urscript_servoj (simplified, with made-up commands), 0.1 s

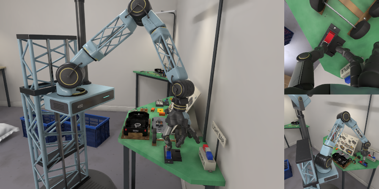R joints -39 45 -36 113 35 38 -74, 636 99 55, -5 -8 -100, 55 83 -9, 25, tips 0 -25 177, 30 125 157, 0 24 178, -30 124 157. Torso joints 491. Camera 913 -709 545, -48 83 -28, 86 50 2
servoj([-0.6891, 0.7787, -0.6228, 1.9722, 0.6116, 0.6550, -1.2998])
rq_move(213)
set_thumb([0.000, -0.025, 0.177])
set_index([0.030, 0.125, 0.157])
set_middle([0.000, 0.024, 0.178])
set_ring([-0.030, 0.124, 0.157])
set_torso([0.491])

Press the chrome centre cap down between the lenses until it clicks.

servoj([-0.6629, 0.7666, -0.5942, 1.9906, 0.6367, 0.6203, -1.3328])
rq_move(204)
set_thumb([0.000, -0.031, 0.180])
set_index([0.030, 0.124, 0.158])
set_middle([0.000, 0.023, 0.178])
